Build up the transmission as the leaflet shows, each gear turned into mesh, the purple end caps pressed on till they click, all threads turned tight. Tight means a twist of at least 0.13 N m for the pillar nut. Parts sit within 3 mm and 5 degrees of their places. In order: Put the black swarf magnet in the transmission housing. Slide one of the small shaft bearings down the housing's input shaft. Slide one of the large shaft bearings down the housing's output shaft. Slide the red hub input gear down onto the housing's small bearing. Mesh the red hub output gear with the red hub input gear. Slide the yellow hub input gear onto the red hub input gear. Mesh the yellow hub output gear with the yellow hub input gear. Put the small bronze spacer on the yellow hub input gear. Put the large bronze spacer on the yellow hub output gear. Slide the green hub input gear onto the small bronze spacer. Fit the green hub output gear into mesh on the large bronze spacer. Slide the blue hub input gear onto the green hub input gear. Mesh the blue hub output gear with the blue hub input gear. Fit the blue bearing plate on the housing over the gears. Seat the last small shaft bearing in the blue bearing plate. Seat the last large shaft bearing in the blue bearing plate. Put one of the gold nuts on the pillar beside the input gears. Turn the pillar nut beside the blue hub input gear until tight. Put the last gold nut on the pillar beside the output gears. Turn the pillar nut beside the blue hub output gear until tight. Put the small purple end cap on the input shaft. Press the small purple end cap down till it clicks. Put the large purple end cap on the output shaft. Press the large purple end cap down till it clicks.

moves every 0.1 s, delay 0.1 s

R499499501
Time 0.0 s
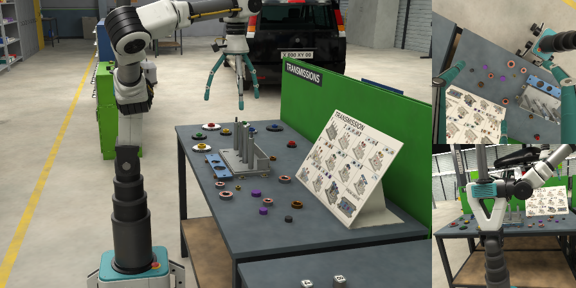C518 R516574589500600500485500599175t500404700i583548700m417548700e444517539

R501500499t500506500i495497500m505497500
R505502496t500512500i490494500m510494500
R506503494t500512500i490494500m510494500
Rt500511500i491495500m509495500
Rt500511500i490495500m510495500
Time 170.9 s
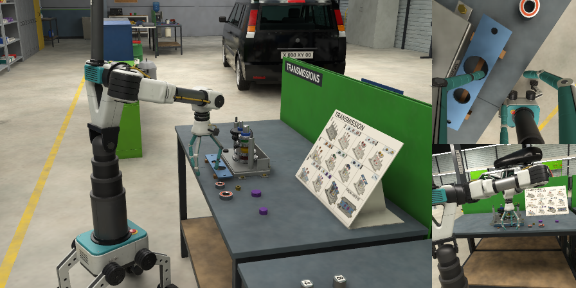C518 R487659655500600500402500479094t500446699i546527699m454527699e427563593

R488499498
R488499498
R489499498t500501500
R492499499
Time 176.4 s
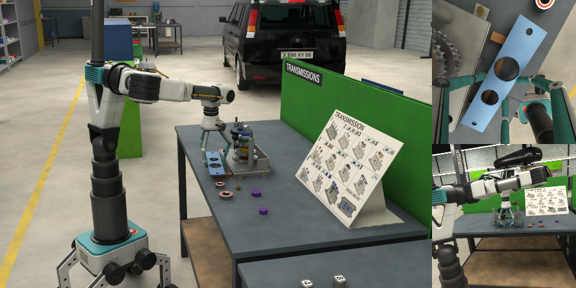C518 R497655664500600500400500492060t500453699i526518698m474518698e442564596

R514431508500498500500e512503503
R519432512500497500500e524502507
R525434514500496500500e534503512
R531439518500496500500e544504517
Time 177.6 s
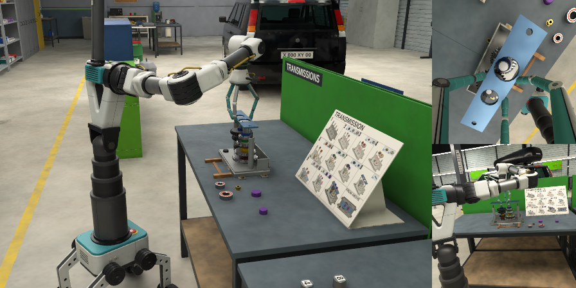C518 R526615679499600500402499480060t500453699i526518698m474518698e474568611

hold
hold
hold
hold
hold
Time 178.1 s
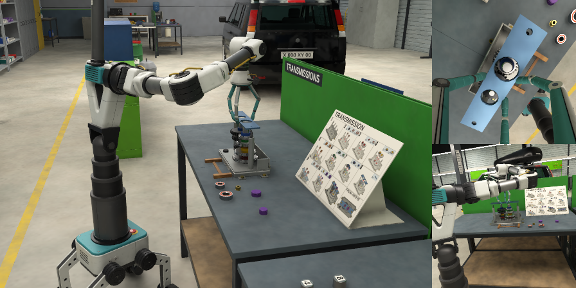C518 R527615680500600500402500480060t500453699i526518698m474518698e475568612

R498497499
hold
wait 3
R497503500499499500500
R497508500
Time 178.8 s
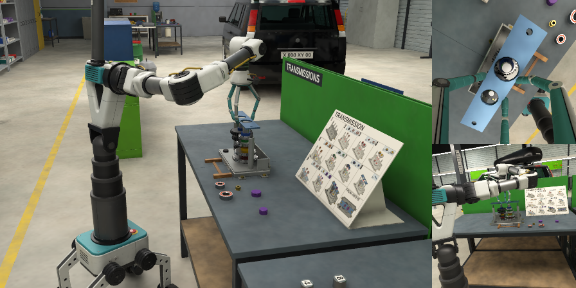C518 R527615679500600500402500480060t500453699i526518698m474518698e475568611

R497513500
R498513500
R498513500
R498512501500499499500
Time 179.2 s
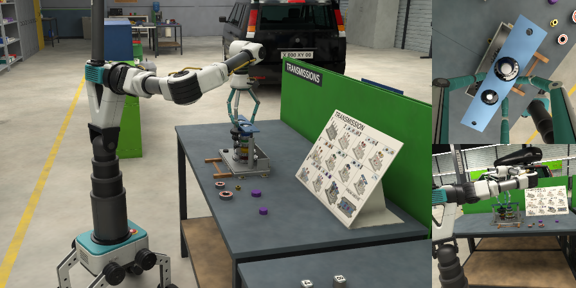C518 R526620679500600499402500479060t500453699i526518698m474518698e474568611

R498513501
R498512501t500522497i494491498m505491498
R498507500500500500500t500508499i499495499m501495499
R498502500t500499500i501500500m499500500
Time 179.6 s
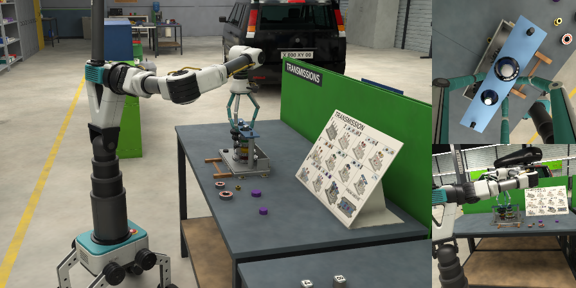C518 R526624679500600499402500478060t500453699i525519698m474518698e473567610

Rt500498500i502500500
Rt500499500i503500500m498500500
Rt500499500i503500500m497501500
Rt500496500i508503500m492503500
Rt500491500i518507501m484507501
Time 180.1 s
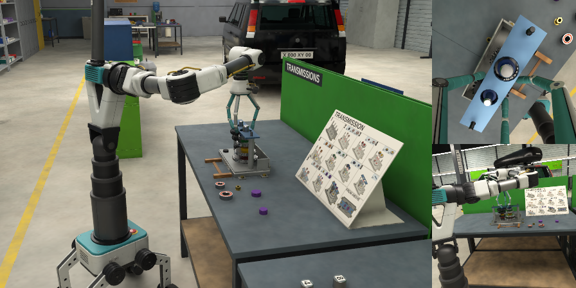C518 R526625679500600499402500478067t500449699i528520698m471519698e473567610

Rt500494500i514506501m487506501
Rt500499501i508503501m492503501
Rt500504500i501500500
R498492500t500506500i495496500m506496500
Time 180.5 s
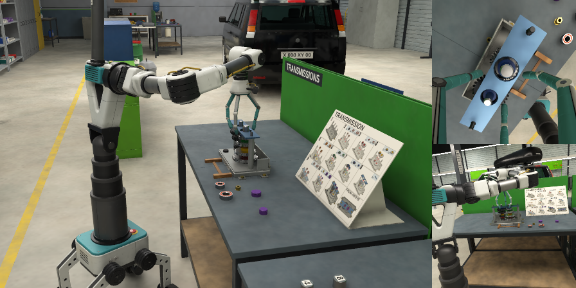C518 R526625679500600499402500478092t500444700i544526700m457525699e473567610

R498480499500501500500t500510500i490494500m510494500
R496467494500503500500t500512500i490494500m510494500
R494458487500507500500t500512500i490494500m510494500
R489461474500513500500t500512500i490494500m509494500
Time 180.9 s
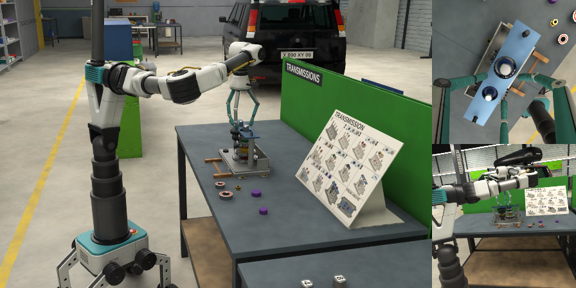C518 R526619678500600499402500480068t500457699i534520700m467519700e473567610

R485470460500520500500t500512500i496497500m504497500e463475480
R481484448500526500500t500505500i496498500m503498500e445463474
R478496441500530500500t500505500i498499500m502499500e434463472
R477509440500531500500t500505499i492495498m508496498e434473475
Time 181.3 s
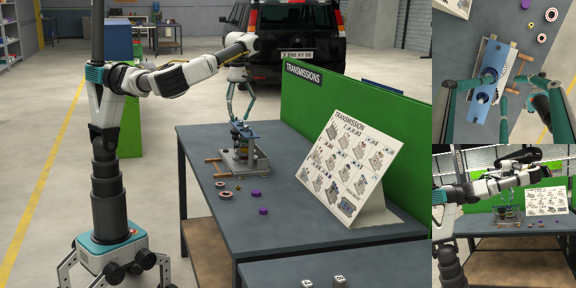C518 R521610665500600499400500503049t500468700i526515700m474515700e463561605

R478521442500531500500t500502500i499499500m501500500e438484479
R480533445500528500500e444492483
R482541449500526500500i503502501e452498487
R483547453500524500500e458501490
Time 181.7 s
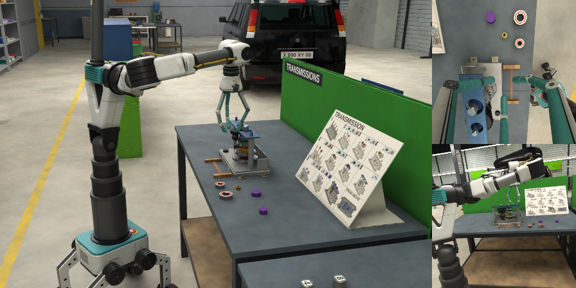C518 R514617647500600500407500536044t500471699i524514699m476514699e442553598

R484549456500523500500e465504492
R483550457500522500500e469506493
R484551458500522499500e472508494
R485551461500520499500e477510495
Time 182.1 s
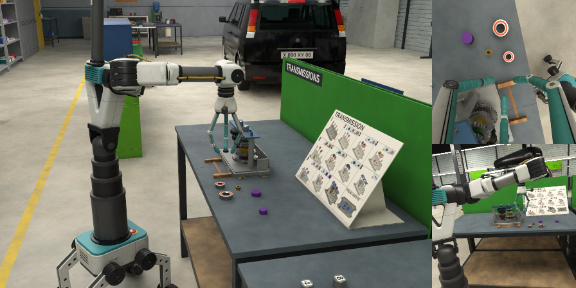C518 R509634632499600500419499559044t500471700i525514700m475514700e429554595

R487550468499517500500e486510496
R491544477499512500500
R494536486
R497524492500504500500
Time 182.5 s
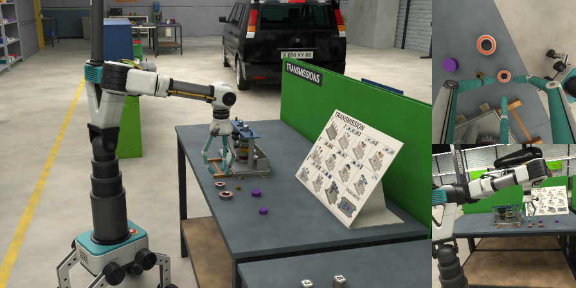C518 R505650621500600500432500573044t500471700i525514700m475514700e422557594

R498513498
R499504500
hold
hold
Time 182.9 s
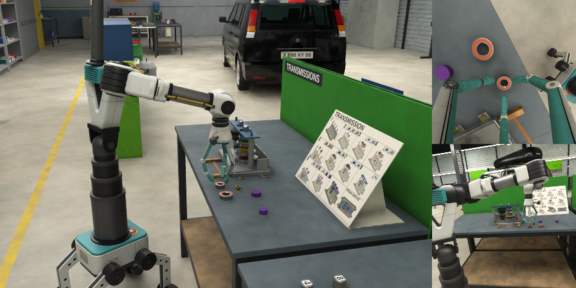C518 R505655620500600500433499575044t500471700i525514700m475514700e422558593

hold
hold
R500499501
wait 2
R499507501
R499514501
R499518501
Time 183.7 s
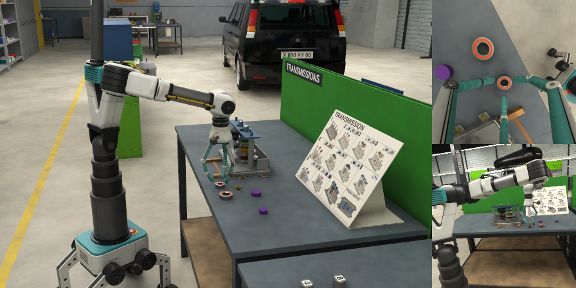C518 R505655620500600500433500575044t500471700i525514700m475514700e423558593

R500516501
R499510501
hold
R499501501
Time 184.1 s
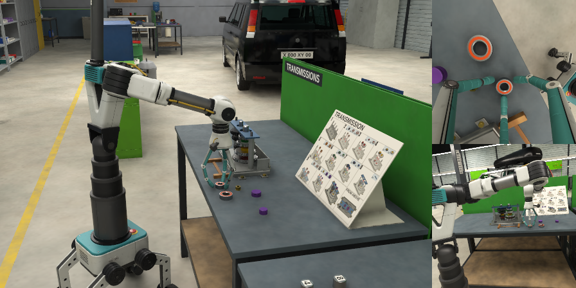C518 R505661620499600500433499575044t500471700i525514700m475514700e424559593

Rt500503500i497499500m502498500e501506499
Rt500508500i493496500m507496500
Rt500502500i498499500m502499500
Rt500507498i491494497m510494497
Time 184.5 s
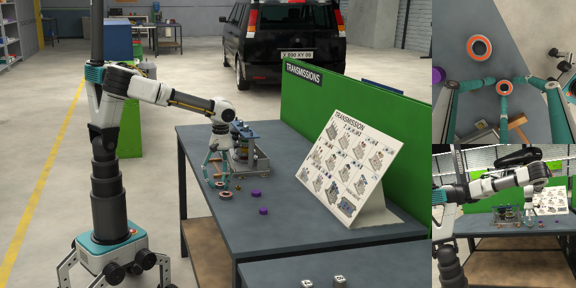C518 R505662620500600500433499575038t500475700i522513700m478513700e424560593

Rt500514496i482490494m518490494
Rt500519494i477487491m523487491
Ri478488492m521488492
hold
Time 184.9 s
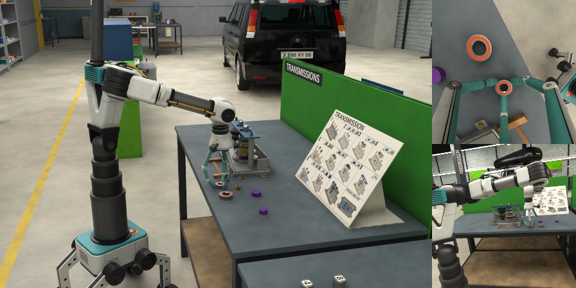C518 R505662620500600500433500575028t500479698i518510698m482510698e424560593

Rm521487492
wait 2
R500485504
R502472510
R506457522
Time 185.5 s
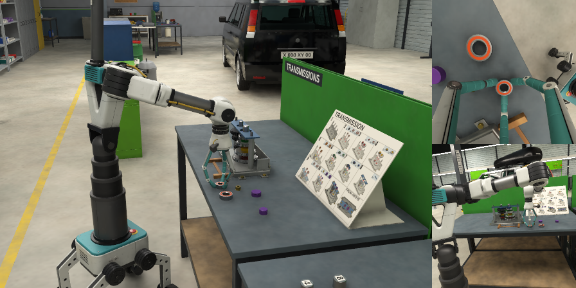C518 R505661620500600500433499575028t500479698i518511698m482511698e424560593

R510450534e515492503
R513447544e523494504
R515448550e530496505
R516450553e536496507
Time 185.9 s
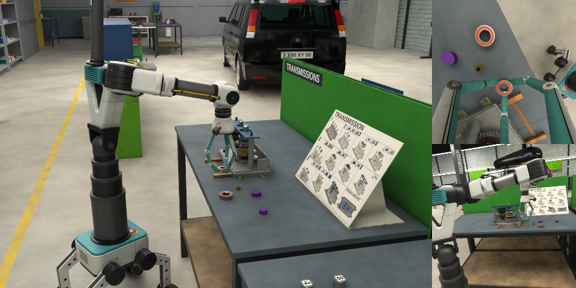C518 R508646629500600500433500575028t500479698i518511698m482511698e427556594

R516451554e540497509
R516452555500500500500e544499511
R516452554e547502513
R516453556e551506516
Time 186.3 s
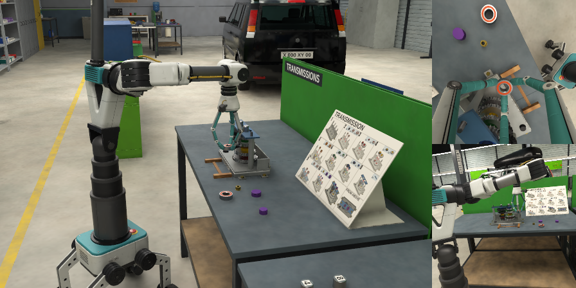C518 R514631646500600500433500575028t500479698i518511698m482511698e439555597

R517456557e556510520
R518463561e562516525
R519471563e567524531
R519482563
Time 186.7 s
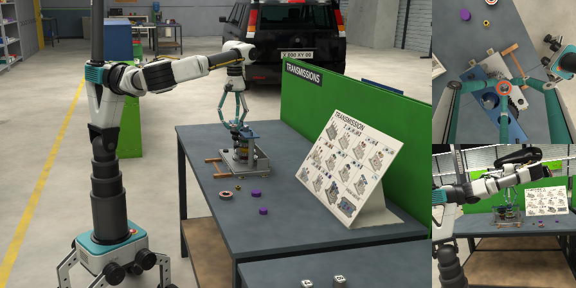C518 R520616664500600500433500574028t500479698i518511698m482511698e457557603

R517492560
R513501549
R509505536
R504504520
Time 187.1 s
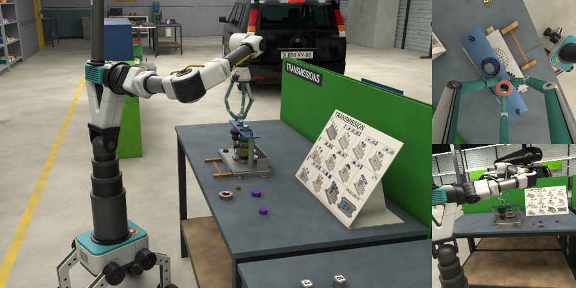C518 R527613684499600500433500574028t500479698i518511698m482511698e479568615

Rt500515496i478488492
hold
hold
hold
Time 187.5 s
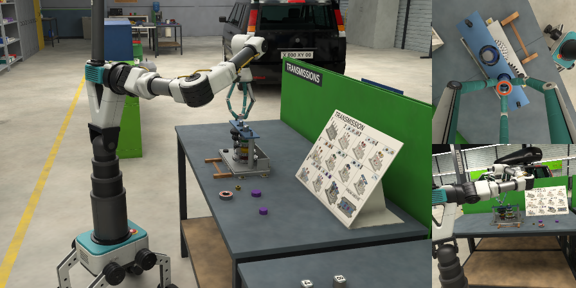C518 R528614689500600500433500575028t500479698i518511698m482510698e483571619

hold
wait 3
R497504500
R497509499
R497513499
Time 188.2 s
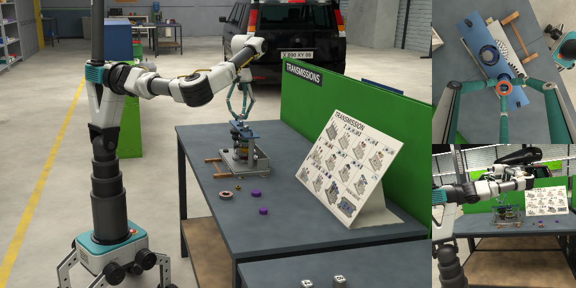C518 R528615689500600500433500575028t500479698i517511698m482510698e482571618

R498514500t500512497i484491494m517491494
Rt500504499i494497498m506497498
R498503500t500499500i501500500m499500500
R498500500t500499500i501501500m499500500
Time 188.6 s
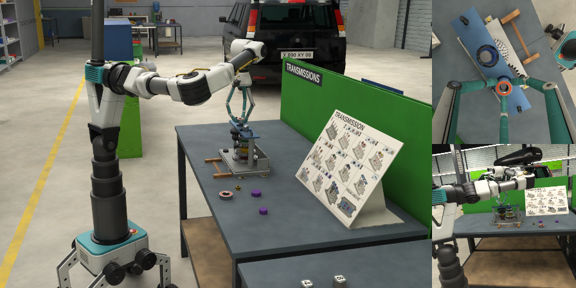C518 R528618689500600500433500575030t500478698i518511698m481511699e481570617

R498498500t500498500i502501500m499501500
R499493500
R498489500
R499485500
